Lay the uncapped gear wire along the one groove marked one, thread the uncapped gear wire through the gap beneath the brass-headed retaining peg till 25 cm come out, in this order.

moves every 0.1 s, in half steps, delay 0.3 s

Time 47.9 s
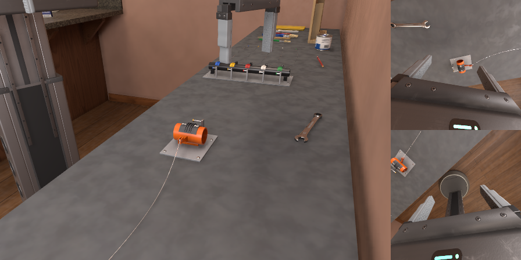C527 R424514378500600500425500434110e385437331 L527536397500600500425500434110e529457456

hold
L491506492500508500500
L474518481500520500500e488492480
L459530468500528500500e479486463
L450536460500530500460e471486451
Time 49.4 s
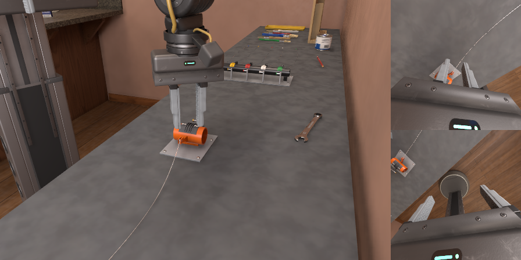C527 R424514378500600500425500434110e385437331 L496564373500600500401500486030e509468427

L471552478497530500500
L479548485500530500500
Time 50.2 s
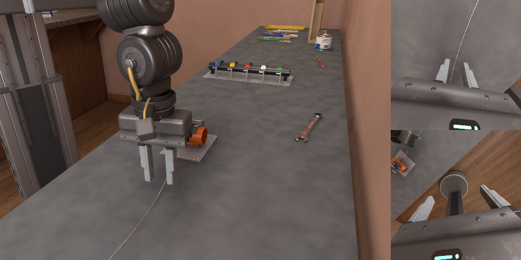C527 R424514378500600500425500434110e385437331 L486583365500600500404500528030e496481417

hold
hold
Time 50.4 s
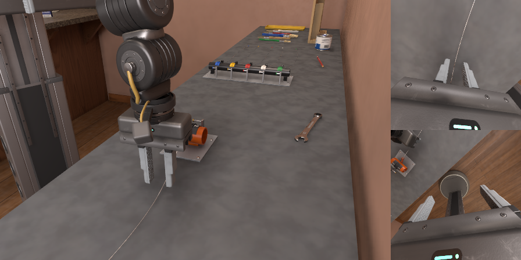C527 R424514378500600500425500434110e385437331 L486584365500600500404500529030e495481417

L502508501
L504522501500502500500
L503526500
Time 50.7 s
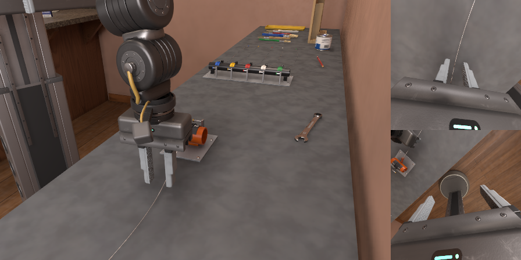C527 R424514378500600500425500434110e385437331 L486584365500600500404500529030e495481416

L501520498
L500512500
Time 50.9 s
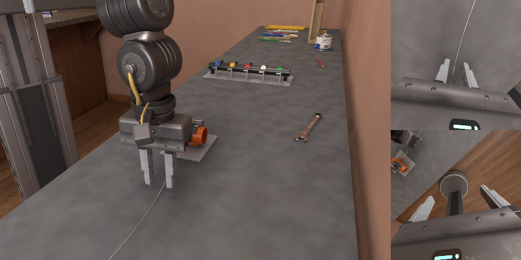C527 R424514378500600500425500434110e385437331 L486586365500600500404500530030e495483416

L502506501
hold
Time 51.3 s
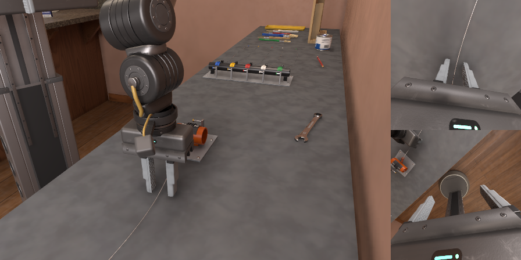C527 R424514378500600500425500434110e385437331 L486589365500600500405500530030e494485416

hold
hold
hold
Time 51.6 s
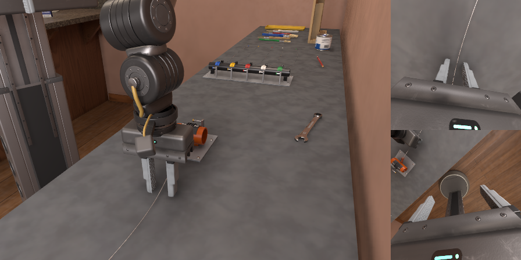C527 R424514378500600500425500434110e385437331 L487589365500600500405500530030e494485416

hold
hold
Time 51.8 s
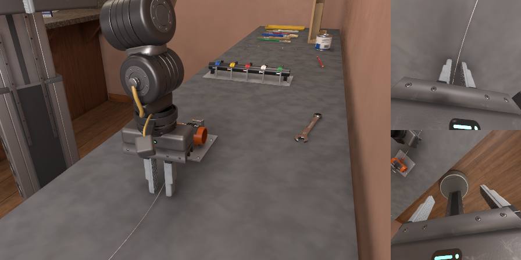C527 R424514378500600500425500434110e385437331 L487589365500600500405500530007e494485416

L499496502497502500500
L491474498489514504500
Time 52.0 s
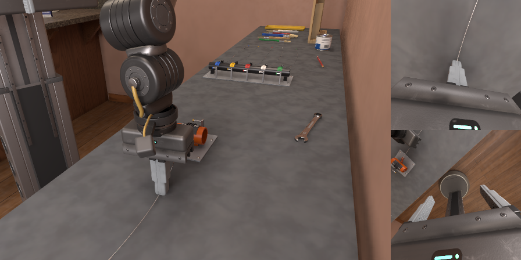C527 R424514378500600500425500434110e385437331 L487589365500600500405500530000e494485416

L485450495481524507500
L482440500478530510500
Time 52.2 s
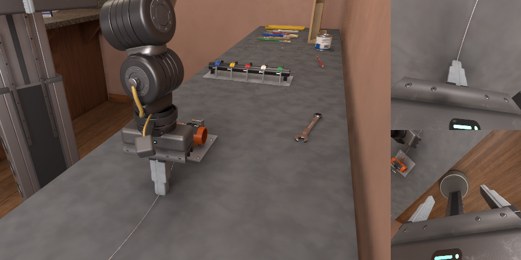C527 R424514378500600500425500434110e385437331 L486589365500600500405500530000e494485416

L484444507481532510500
L485448511482532511500
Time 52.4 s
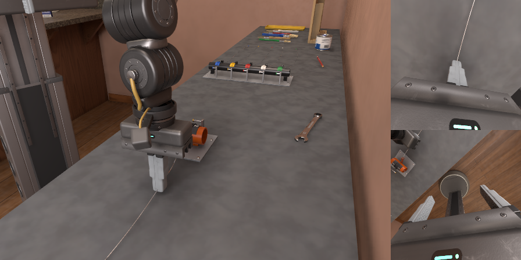C527 R424514378500600500425500434110e385437331 L485585364498600495407500536000e497483418

L487456512485530511500
L492474509492518506500
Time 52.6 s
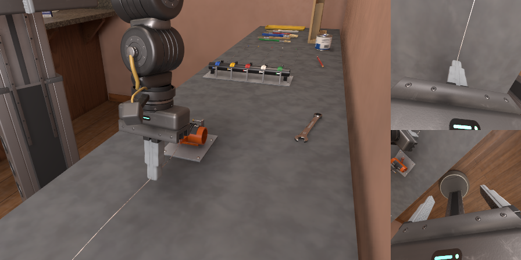C527 R424514378500600500425500434110e385437331 L483578365493599486413500549000e506476424

L496492505497506503500
hold
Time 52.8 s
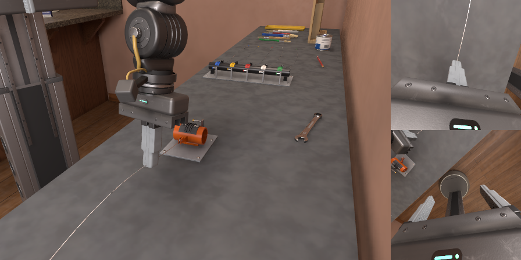C527 R424514378500600500425500434110e385437331 L482573366487597482419500559000e511473428

hold
hold
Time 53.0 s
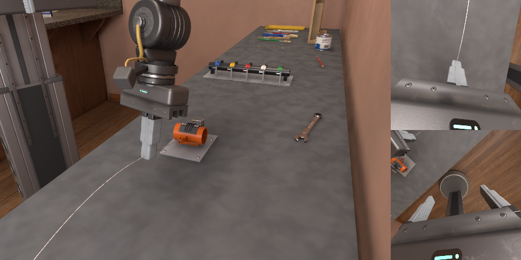C527 R424514378500600500425500434110e385437331 L481572367486597481421500561000e512472429

hold
hold
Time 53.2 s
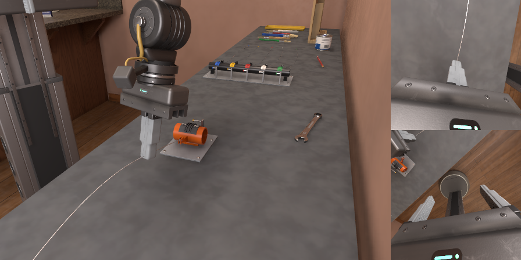C527 R424514378500600500425500434110e385437331 L481572367485597481421500561000e512472429

L497484510495514503500
L492468519491528508500
L492464525488534511500
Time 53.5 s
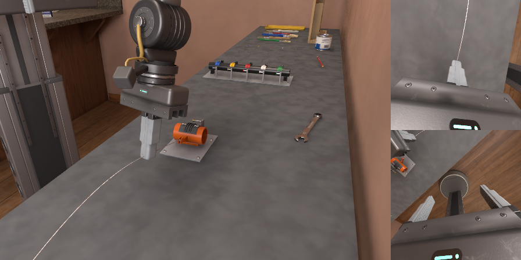C527 R424514378500600500425500434110e385437331 L481572367485597481421500561000e512472429

L491468526491536511500
L492470528491536511500
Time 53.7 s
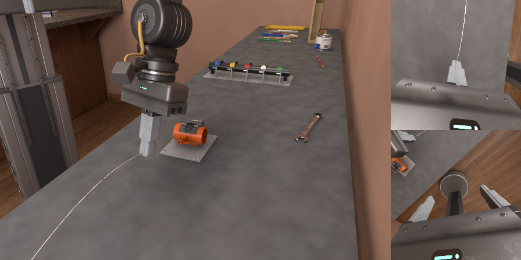C527 R424514378500600500425500434110e385437331 L481569368482596480425500566000e513471431

L492474528494536510500
L492478530495538512500
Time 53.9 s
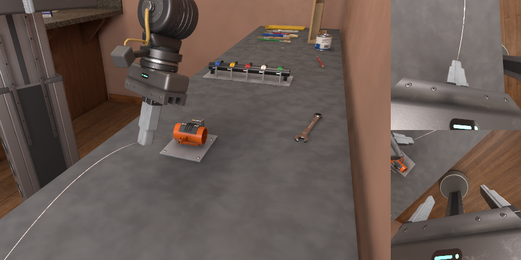C527 R424514378500600500425500434110e385437331 L480566371476595479434500575000e517469435

L495478530495538512500
L497480531497536510500
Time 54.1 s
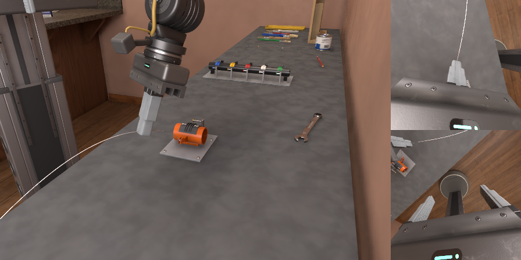C527 R424514378500600500425500434110e385437331 L479563374470593479445500583000e520467438

L498482533497536510500
L498484533498536509500
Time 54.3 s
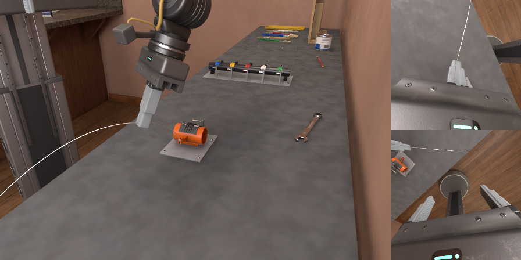C527 R424514378500600500425500434110e385437331 L478560377463591483457500590000e521466441

L501484533498538509500
L501486533499538510500e496476499
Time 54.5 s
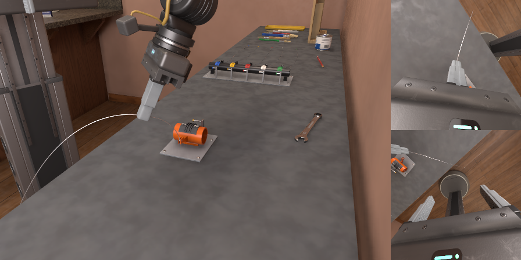C527 R424514378500600500425500434110e385437331 L478558380458590487470500595000e523465443

L503488534501538508500e492476494
L504488532502538507500
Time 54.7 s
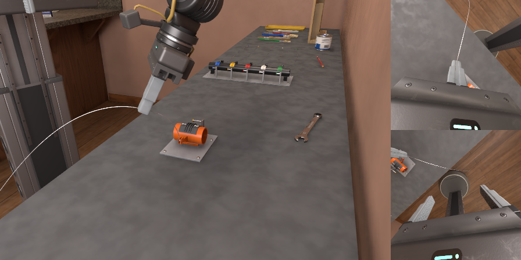C527 R424514378500600500425500434110e385437331 L478556385453588493487500599000e523463444

L505490531502538507500
L507494532500538506500e490494487
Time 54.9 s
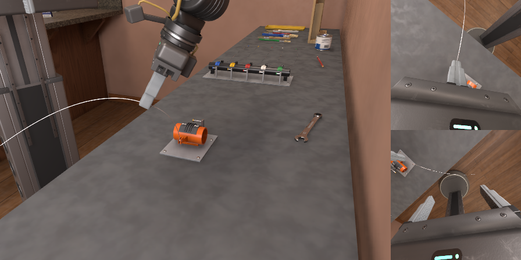C527 R424514378500600500425500434110e385437331 L478555387450586498497500600000e523461444

L508494531500536506500e489498485
L510496532502538504500e487502481
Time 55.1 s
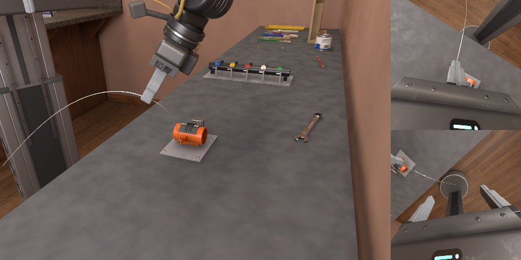C527 R424514378500600500425500434110e385437331 L479554391448585506511500599000e522459443

L511496530502538504500e483498477
L511496528502538504500e478496473
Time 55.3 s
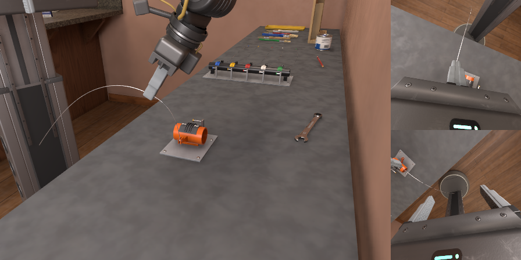C527 R424514378500600500425500434110e385437331 L480553395447584515528500596000e520458441

L512498526503538503500e473496469
L512498526502538501500e475500471
